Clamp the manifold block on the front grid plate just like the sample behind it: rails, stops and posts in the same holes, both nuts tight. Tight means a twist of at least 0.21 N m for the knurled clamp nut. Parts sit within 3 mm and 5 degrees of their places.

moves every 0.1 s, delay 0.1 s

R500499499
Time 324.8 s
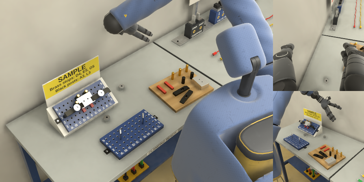C544 R496749617523563574585524454152t500408677i515590678m485590678e565632546

R500499500
R501499502 B498500501
R503498504500501500500 B496500503
R504498506 B495500505
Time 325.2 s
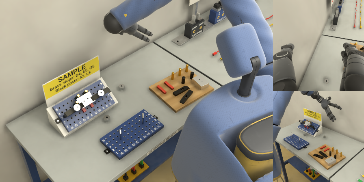C544 R496749617523563574586524454152t500408677i515590678m485590678e565632546

R504498508500501500500 B494500506
R505499512500502500500 B492500507
R506499514 B490500509
R507499516501502500500 B489500510
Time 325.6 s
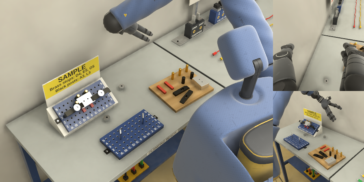C544 R496749617523563574585523453152t500408677i515590678m485590678e565633546

R508499517501502500500 B487500511
R509499519500502500500 B486500512
R510498521500503500500 B486500513
R510498522500503500500 B485500514
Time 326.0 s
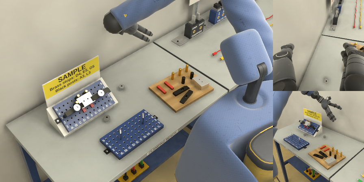C544 R496749617523563574585523454152t500408677i515590678m485590678e566634544

R510500523500503500500e501505510 B484499514
R511499523501503500500 B483499515
R511498523501503500500 B483500515
R511498524500503500500 B483500515
